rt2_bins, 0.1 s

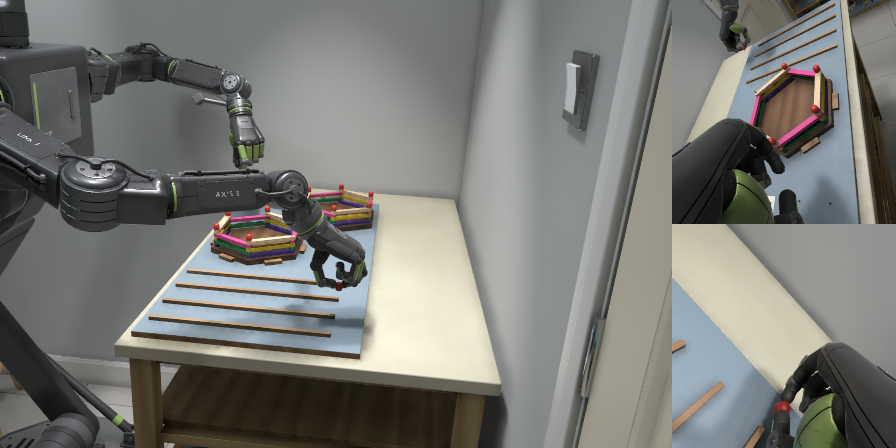R 676 -117 66, 1 0 -100, 96 27 1, 2, tips 18 34 106, 18 57 108, 7 44 66, -10 41 59, -22 41 53. L 366 367 139, -1 -1 -100, -50 87 0, 8, tips 18 -31 106, 18 -64 108, 6 -43 74, -10 -40 66, -21 -39 59. Base. Camera 760 -1135 557, -9 94 -34, 99 11 5

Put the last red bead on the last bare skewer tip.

0 121 143 134 128 128 128 255 128 128 128 128 128 128 128 128 128 128 128 128 128 128 128 128 128 128 128 128 128 233 128 128 128 128 128 128 128 128 128 128 128 128 128 128 128 128 128 128
